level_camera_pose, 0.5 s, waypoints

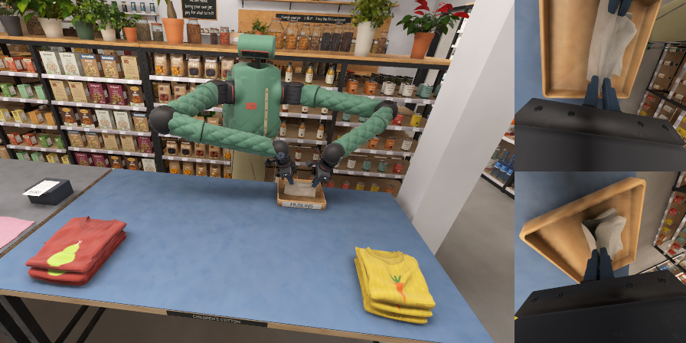R 199 622 1025, 38 90 22, 10 -27 96, 3. L 312 623 1013, -19 94 30, 11 -28 95, 9. Base. Camera 711, 2 49 87, 100 -5 0
R550656506538590522510473596003 L578656503481594530511472595009 B500500500

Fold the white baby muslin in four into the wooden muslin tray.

R549663500538588526510468594004 L577663497482592534510467594005
